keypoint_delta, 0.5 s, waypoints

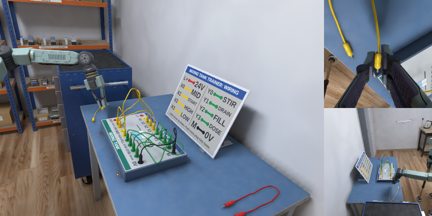R -287 470 992, 32 93 -17, 95 -32 3, 11. Base. Camera 560, 3 43 90, 100 -6 0

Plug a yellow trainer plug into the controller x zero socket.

R514490487586465507554459487 B500500500
